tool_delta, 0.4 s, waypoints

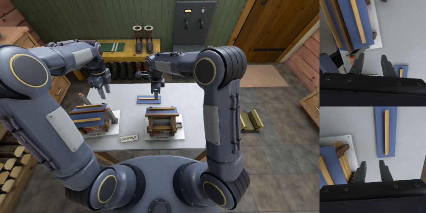R -19 571 462, 0 100 -1, 0 1 100, 30. L -282 508 415, -4 98 -19, 20 19 96, 40. Base. Camera 693, 0 83 55, 100 0 0

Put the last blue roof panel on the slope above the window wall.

R555550569499501500500 L658495505479501515500 B500500500
